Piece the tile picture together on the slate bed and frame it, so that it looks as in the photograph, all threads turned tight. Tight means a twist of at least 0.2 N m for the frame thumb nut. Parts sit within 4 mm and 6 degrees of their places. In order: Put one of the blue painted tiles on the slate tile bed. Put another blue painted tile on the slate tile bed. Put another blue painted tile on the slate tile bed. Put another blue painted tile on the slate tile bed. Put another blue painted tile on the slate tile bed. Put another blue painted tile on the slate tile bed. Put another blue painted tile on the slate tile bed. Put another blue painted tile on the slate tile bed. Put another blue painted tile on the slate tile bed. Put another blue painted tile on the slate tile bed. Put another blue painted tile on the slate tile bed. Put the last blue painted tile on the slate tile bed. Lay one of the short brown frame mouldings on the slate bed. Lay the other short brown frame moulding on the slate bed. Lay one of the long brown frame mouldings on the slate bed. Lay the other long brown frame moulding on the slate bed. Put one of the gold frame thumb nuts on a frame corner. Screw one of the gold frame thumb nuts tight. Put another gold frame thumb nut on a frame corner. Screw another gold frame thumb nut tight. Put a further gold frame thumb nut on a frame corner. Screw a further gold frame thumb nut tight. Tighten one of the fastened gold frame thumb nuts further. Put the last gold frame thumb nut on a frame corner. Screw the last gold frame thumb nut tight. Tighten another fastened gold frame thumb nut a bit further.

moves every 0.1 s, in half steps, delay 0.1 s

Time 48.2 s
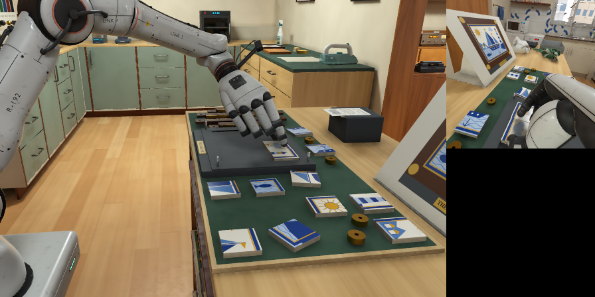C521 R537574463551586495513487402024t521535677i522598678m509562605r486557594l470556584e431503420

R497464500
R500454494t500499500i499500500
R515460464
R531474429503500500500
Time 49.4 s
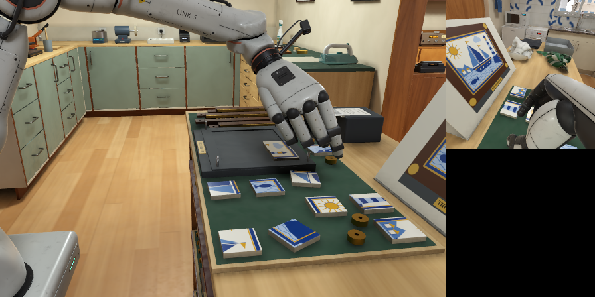C521 R558564417549587503514496401023t521535677i521598678m509562605r486557594l470556584e428493398

R533524416504502499500
R522520442
R509510472i501500500
R502502490
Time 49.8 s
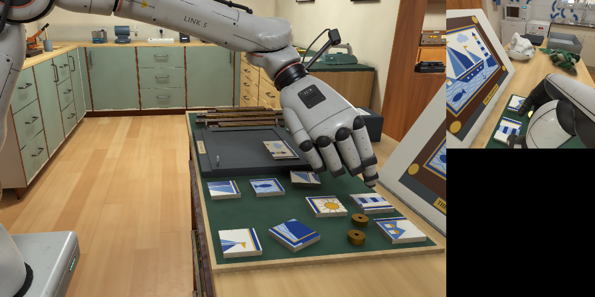C521 R565569400549587507513500401023t521535677i521598678m509562605r486557594l470556584e430493392

hold
R497498500500500500500i499500500
hold
hold
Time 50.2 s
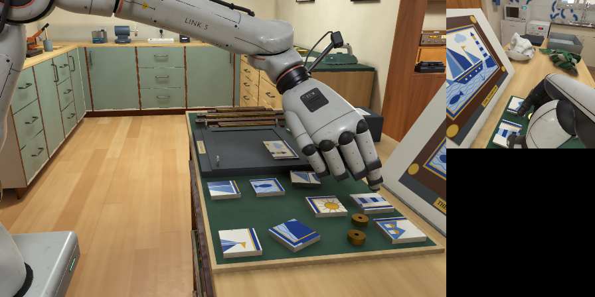C521 R566570398549587507513500401024t521535677i522599678m509562605r486557594l470556584e430493392

R508514500
R518530502500498500500
R524540502
R520534500
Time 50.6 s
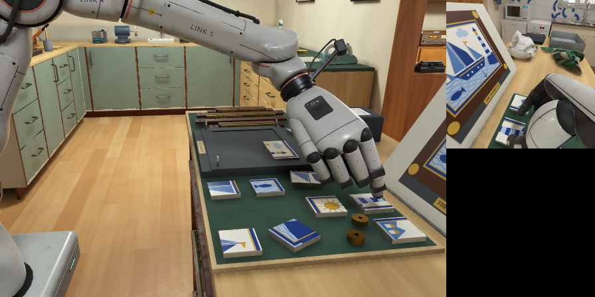C521 R569574399549587507514500401024t521535677i522599678m509562605r486557594l470556584e433494393

R513524502
R506514500
R501506499
hold
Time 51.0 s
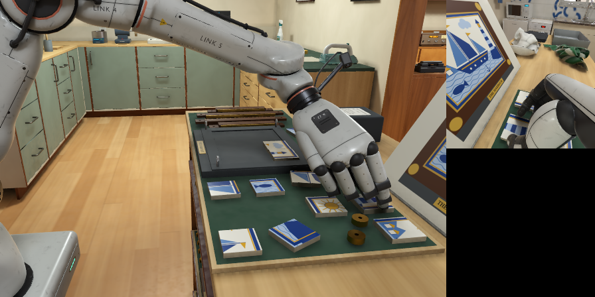C521 R571579399549587507514500401024t521535677i522599678m509562605r486557594l470556584e437497394

R499498499
Rt500503500i500496500
Rt500505500i500494500
Rt500505500i500493500
Rt500504500i500494500
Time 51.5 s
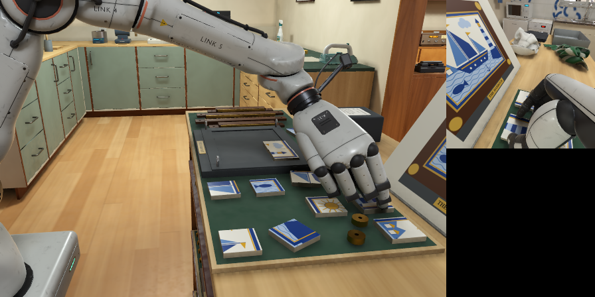C521 R572579399549587507514500401017t521539677i522594679m509562605r486557594l470556584e437497394

Rt500503499i500494498
Rt501513497i501485496m500500497r500500496l500500498
Rt502521494i503478493m500500495l501500496
Rr500500496l501501496
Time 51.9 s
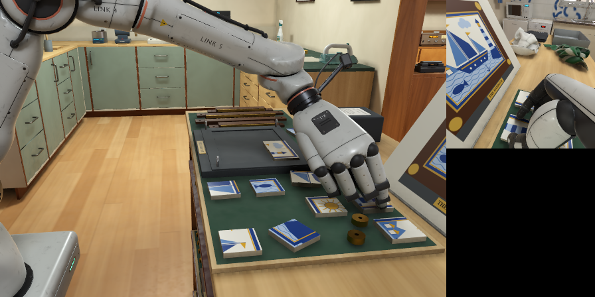C521 R572579399549587507514500401018t521538677i522593678m509562602r486557591l470556582e437497394

R499496499t502521494i503480494m500500495r500500496l501501496
R499490499t501520495m500500496r500500496l501501497
R499482499t501519495i502481494m500500496r500501496l500501497
R499468499i502482494m500500496r500501496l500501497
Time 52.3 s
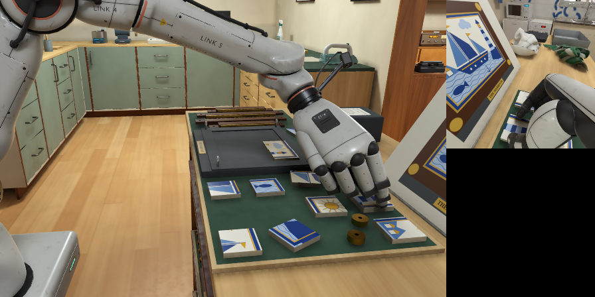C521 R572578399549587507514500401018t521538677i522593678m509562598r486557587l470557578e437497394

R499456499t501518495i502483495m500500496r500501496l500501497
R499442499m500500496r500501496l500501497
R499442499t502518495i503482495m500500496r499501497l500501497
R499460499t502519495m500501497r499502498
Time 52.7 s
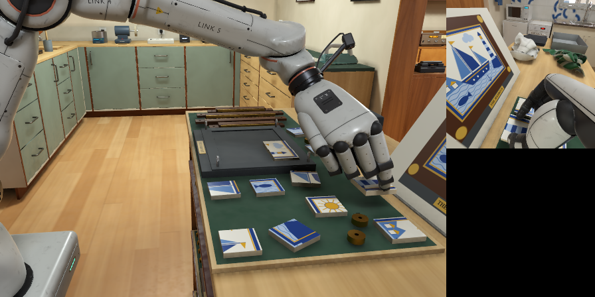C521 R572568399549587507514500401018t521538677i522593678m509562592r486558582l469559574e435496394

R499486499m500501497r499502498
R499498499i502481495m500501498
Rm500501499r500502499
R494498503
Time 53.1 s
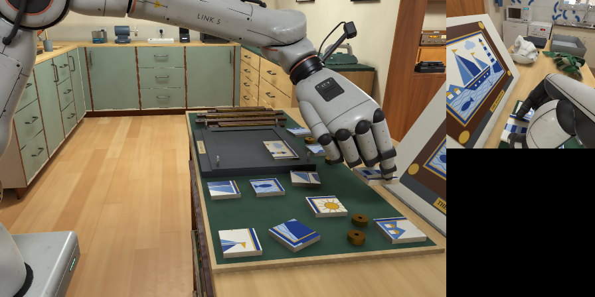C521 R572565399549587507514500401018t521538677i522593679m509563589r486560580l469559572e435495393

R477492519t502518495i502482494
R455486540t502517496i502483495
R434482564t501516496i502484495
R418484579t501517496
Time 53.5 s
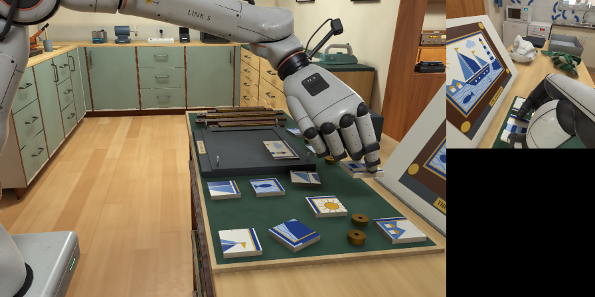C521 R565564406550587507514500401019t521538677i521593678m509564589r486561580l469559572e431494394

R409490587
R406496590
R406500590t502518495i503483495
R408504588
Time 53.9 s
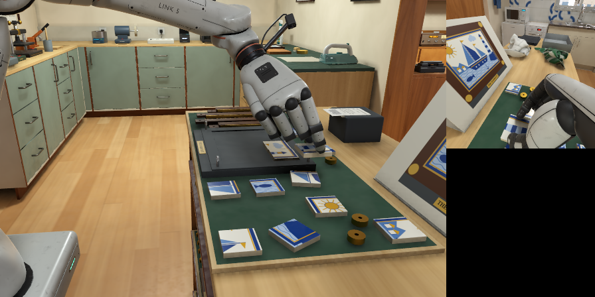C521 R546562425550586507514499401019t521538677i521593678m509564589r486561580l469559572e421490396

R410510586501502501500
R416514577t502519495i502481495
R435516559t502520495i502481494
R455514540
